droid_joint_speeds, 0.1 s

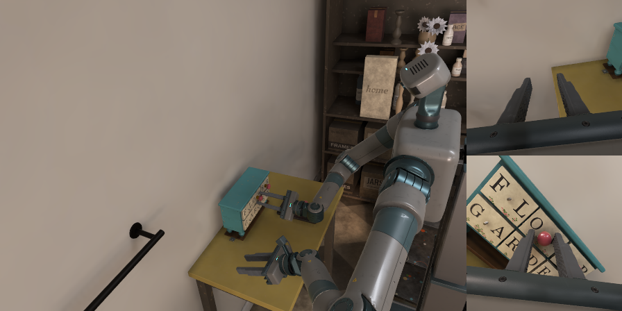R joints 40 16 -90 97 -51 -84 -123, 658 2 149, 100 1 0, 0 -77 64, 37. L joints 22 88 -64 139 -21 -52 -78, 512 429 230, 90 0 -43, 0 -100 0, 48. Torso joints 871. Base. Camera 54 1116 1199, 46 -71 -53, -87 -48 -11

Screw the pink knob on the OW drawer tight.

[0.18, -0.02, -0.23, 0.02, 0.17, -0.15, -1.04, 0.71, 0.00, 0.00, 0.00, 0.00, 0.00, 0.00, 0.00, 0.62, 0.000, 0.000, 0.000, 0.00]
